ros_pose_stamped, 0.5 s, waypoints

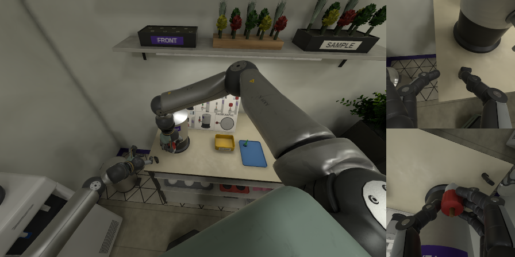R 585 -116 168, 15 -8 -99, 14 99 -6, 34, tips 0 -23 144, 23 17 145, 0 28 147, -23 18 145. L 619 39 94, 58 -49 -65, -64 -77 1, 36, tips 0 27 145, 23 -102 129, 0 -26 146, -23 -102 129. Base. Head -25 47. Camera 129 -33 784, 62 -28 -73, -42 -91 0
right_pose: {position: {x: 0.5848, y: -0.1161, z: 0.1679}, orientation: {x: 0.068, y: 0.994, z: -0.033, w: 0.079}}
right_gripper: {position: 0.0338}
right_thumb: {thumb_x: 0.0000, thumb_y: -0.0234, thumb_z: 0.1445}
right_index: {index_x: 0.0230, index_y: 0.0174, index_z: 0.1449}
right_middle: {middle_x: 0.0000, middle_y: 0.0281, middle_z: 0.1466}
right_ring: {ring_x: -0.0230, ring_y: 0.0183, ring_z: 0.1449}
left_pose: {position: {x: 0.6191, y: 0.0392, z: 0.0942}, orientation: {x: 0.854, y: -0.305, z: 0.394, w: 0.148}}
left_gripper: {position: 0.0359}
left_thumb: {thumb_x: 0.0000, thumb_y: 0.0274, thumb_z: 0.1452}
left_index: {index_x: 0.0230, index_y: -0.1025, index_z: 0.1292}
left_middle: {middle_x: 0.0000, middle_y: -0.0262, middle_z: 0.1461}
left_ring: {ring_x: -0.0230, ring_y: -0.1023, ring_z: 0.1292}
base: {forward: 0.0000, left: 0.0000, turn_left: 0.000}
head: {pan: -0.429, tilt: 0.817}

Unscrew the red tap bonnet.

right_pose: {position: {x: 0.5874, y: -0.1141, z: 0.1692}, orientation: {x: -0.464, y: 0.882, z: -0.068, w: 0.049}}
right_gripper: {position: 0.0193}
right_thumb: {thumb_x: 0.0000, thumb_y: -0.0107, thumb_z: 0.1405}
right_index: {index_x: 0.0230, index_y: 0.0154, index_z: 0.1444}
right_middle: {middle_x: 0.0000, middle_y: 0.0153, middle_z: 0.1447}
right_ring: {ring_x: -0.0230, ring_y: 0.0163, ring_z: 0.1449}
left_pose: {position: {x: 0.6191, y: 0.0393, z: 0.0941}, orientation: {x: 0.855, y: -0.305, z: 0.393, w: 0.148}}
left_gripper: {position: 0.0364}
left_thumb: {thumb_x: 0.0000, thumb_y: 0.0273, thumb_z: 0.1453}
left_index: {index_x: 0.0230, index_y: -0.1028, index_z: 0.1289}
left_middle: {middle_x: 0.0000, middle_y: -0.0261, middle_z: 0.1461}
left_ring: {ring_x: -0.0230, ring_y: -0.1028, ring_z: 0.1286}
base: {forward: 0.0000, left: -0.0002, turn_left: 0.000}
